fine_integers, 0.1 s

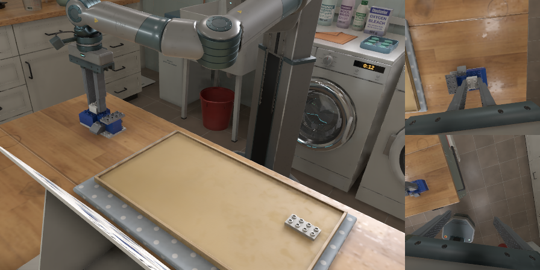R 654 -151 1114, 0 0 -100, 0 -100 0, 128. L 706 189 926, 1 0 -100, 46 -89 0, 31. Base. Camera 848 1099 1390, -40 -75 -53, -89 45 4
65418,-15095,111379,-31388,3,-23,12800,70576,18857,92640,-30532,-7361,-92,3064,0,0,0

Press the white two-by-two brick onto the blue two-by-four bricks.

65445,-15079,111350,-31398,3,-17,12800,70551,18860,91410,-30526,-7376,-78,1795,-5,-5,-4
